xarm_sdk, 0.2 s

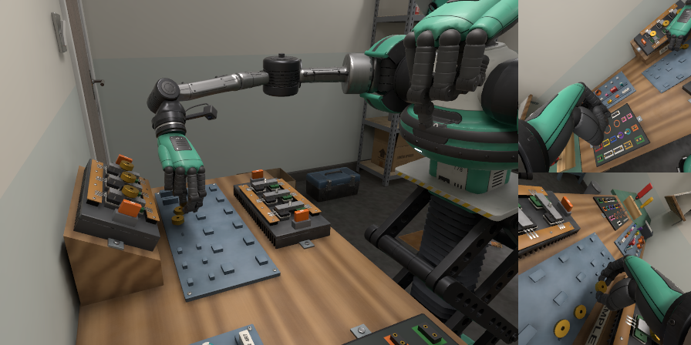R 636 -108 78, 15 5 -99, -23 97 1, 18, tips 15 30 124, 24 64 125, 6 63 125, -10 41 57, -22 41 52. L 432 243 305, 0 0 -100, -100 1 0, 0, tips 21 -44 81, 17 -48 125, 6 -43 74, -10 -40 66, -22 -38 60. Base. Camera 736 500 387, -36 -85 -38, -92 39 0
right.set_servo_cartesian([636.5, -108.1, 77.5, 179.3, 8.8, -167.0])
right.set_gripper_position(160)
right.move_thumb(15.0, 30.3, 124.0)
right.move_index(24.0, 63.8, 125.0)
right.move_middle(6.1, 62.9, 124.8)
right.move_ring(-10.0, 41.2, 56.8)
right.move_little(-21.8, 40.6, 51.8)
left.set_servo_cartesian([431.6, 243.0, 305.3, -179.9, -0.1, -90.8])
left.set_gripper_position(0)
left.move_thumb(20.8, -43.7, 80.6)
left.move_index(17.2, -47.9, 124.6)
left.move_middle(6.1, -43.3, 74.1)
left.move_ring(-9.9, -40.0, 66.5)
left.move_little(-22.4, -38.4, 60.0)
base.move(0.0, 0.0, 0.0)

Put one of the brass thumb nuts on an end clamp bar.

right.set_servo_cartesian([588.5, -127.0, 95.1, 180.1, 6.7, -145.9])
right.set_gripper_position(28)
right.move_thumb(16.1, 45.3, 119.8)
right.move_index(22.6, 55.5, 122.6)
right.move_middle(5.9, 56.7, 121.8)
right.move_ring(-10.1, 41.1, 56.6)
right.move_little(-21.2, 40.4, 52.1)
left.set_servo_cartesian([431.1, 242.8, 305.6, -179.8, 0.0, -90.8])
left.move_thumb(21.2, -43.8, 80.5)
left.move_index(17.0, -48.0, 124.7)
left.move_middle(6.1, -43.3, 74.0)
left.move_ring(-9.9, -40.0, 66.4)
left.move_little(-22.4, -38.4, 59.9)
